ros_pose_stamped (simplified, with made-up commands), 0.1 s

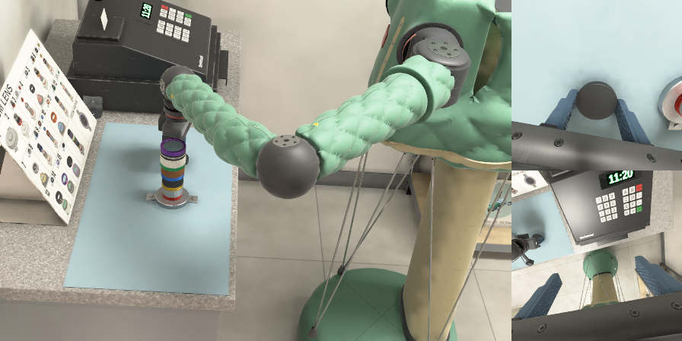R 637 -88 471, 0 0 -100, 0 -100 0, 110. L 666 244 24, 0 0 -100, 17 99 0, 56. Camera 501 1866 1214, -2 -80 -60, -100 -4 8
right_pose: {position: {x: 0.6374, y: -0.0881, z: 0.4707}, orientation: {x: 1.000, y: 0.000, z: -0.001, w: 0.001}}
right_gripper: {position: 0.1100}
left_pose: {position: {x: 0.6661, y: 0.2442, z: 0.0244}, orientation: {x: 0.083, y: 0.997, z: 0.000, w: 0.001}}
left_gripper: {position: 0.0563}

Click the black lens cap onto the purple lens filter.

right_pose: {position: {x: 0.6375, y: -0.0881, z: 0.4706}, orientation: {x: 1.000, y: 0.000, z: 0.000, w: 0.000}}
left_pose: {position: {x: 0.6659, y: 0.2487, z: 0.0677}, orientation: {x: 0.084, y: 0.997, z: 0.000, w: 0.001}}
left_gripper: {position: 0.0514}
